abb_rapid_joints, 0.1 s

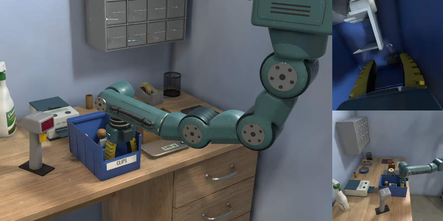R joints 3 18 44 37 -1 -99 24, 490 -85 24, -1 -1 -100, -45 -89 1, 59. Torso joints 243. Base. Camera -156 915 714, 41 -82 -39, -89 -45 3
MoveAbsJ [2.5,18.1,43.6,36.6,-0.6,-98.8,23.9], vmax, fine, tool0;
g_MoveTo 58.6;
Set_torso [243.4];
Set_base [0.0,0.0,0.0];

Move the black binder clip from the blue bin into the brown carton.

MoveAbsJ [2.6,17.9,42.7,36.3,-0.7,-97.3,23.9], vmax, fine, tool0;
g_MoveTo 57.9;
Set_base [0.1,0.1,0.0];
